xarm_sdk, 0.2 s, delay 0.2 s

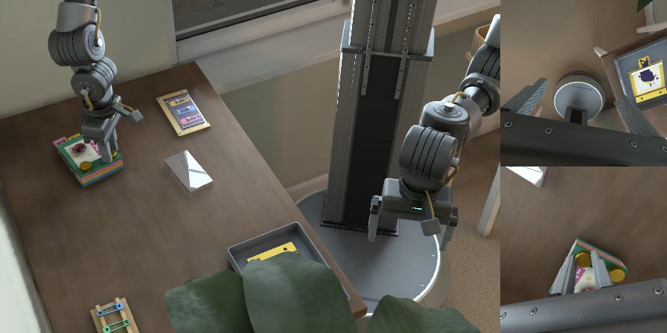R 284 -568 57, 0 0 -100, 100 -4 0, 24. L 508 65 179, 0 0 -100, 0 -100 0, 110. Base. Camera 1330 -49 1181, -68 -13 -72, -19 98 -1
right.set_servo_cartesian([284.0, -568.4, 56.7, -179.9, 0.1, 87.5])
right.set_gripper_position(188)
left.set_servo_cartesian([508.2, 64.6, 179.1, 180.0, 0.0, 0.0])
left.set_gripper_position(850)
base.move(0.0, 0.0, 0.0)

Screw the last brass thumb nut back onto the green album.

right.set_servo_cartesian([284.0, -568.4, 53.5, -179.9, 0.1, 30.1])
right.set_gripper_position(119)
left.set_servo_cartesian([508.5, 64.5, 179.1, 180.0, 0.0, 0.0])
